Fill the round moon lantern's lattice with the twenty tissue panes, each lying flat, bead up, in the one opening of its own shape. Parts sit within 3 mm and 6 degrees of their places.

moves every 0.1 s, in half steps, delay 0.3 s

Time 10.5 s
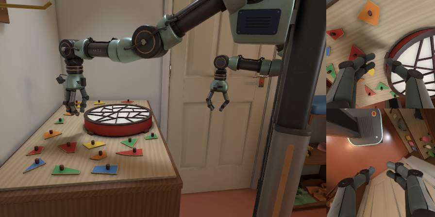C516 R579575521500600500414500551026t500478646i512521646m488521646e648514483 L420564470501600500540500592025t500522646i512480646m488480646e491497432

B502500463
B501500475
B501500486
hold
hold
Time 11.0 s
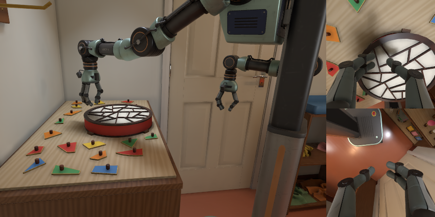C516 R588575522500600500421500562026t500478646i512521646m488521646e651514474 L423564494501600500552500585025t500522646i512480646m488480646e488497449

hold
hold
hold
L500498486500494500500
L496500466500484500500
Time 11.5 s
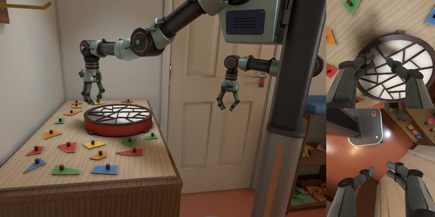C516 R588575522500600500422500562026t500478646i512521646m488521646e651514473 L424564495500600500553500585025t500522646i512480646m488480646e488497449

L491500435500468500500
L486498409500456500500
L484498391500446500500
L481498381500440500500
L480498377500438500500
L478498376500438500500
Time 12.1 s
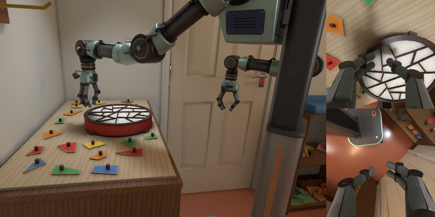C516 R588575522500600500422500562026t500478646i512521646m488521646e651514473 L421564481500600500531500595025t500522646i512480646m488480646e489506437

L480500379500440500500
L480498379500440500500
L480498377500438500500
L481498381500440500500
L481506381500440498500
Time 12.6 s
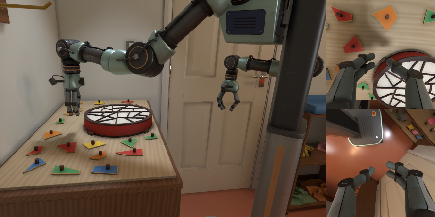C516 R588575522500600500422500562026t500478646i512521646m488521646e651515473 L415565450500600500477500597025t500522646i512480646m488480646e487511414

L481516381500438500500
L481538381498438500500
L483556387498442500500
L486558409500454500500
L489546437500468502500
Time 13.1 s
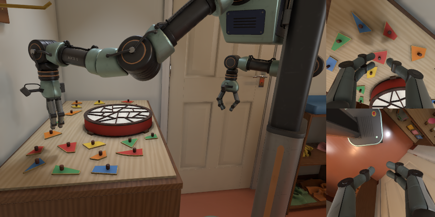C516 R588575522500600500422500562026t500478646i512521646m488521646e651515473 L409568417500600500426500567025t500522646i512480646m488480646e485507395

L496526464500482502500
L501508488
L504498500498498500500
L504496502498500500500
L502496502
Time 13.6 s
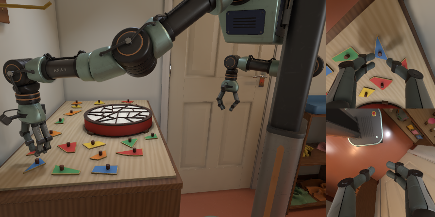C516 R588575522500600500422500562026t500478646i512521646m488521646e651515473 L406579402500600501411500546025t500522646i512480646m488480646e484504392

hold
hold
hold
hold
L504496502
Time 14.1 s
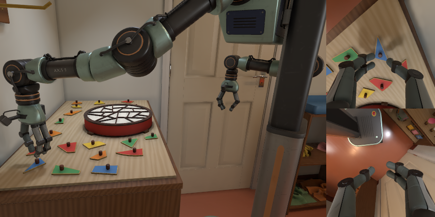C516 R588575522500600500422500562026t500478646i512521646m488521646e651515473 L406579402500600500411500546025t500522646i512480646m488480646e484504392

L504496504
hold
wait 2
L504510500t500494500i500505500m500505500
L504522502
L504530502t500494500i500505500m500505500
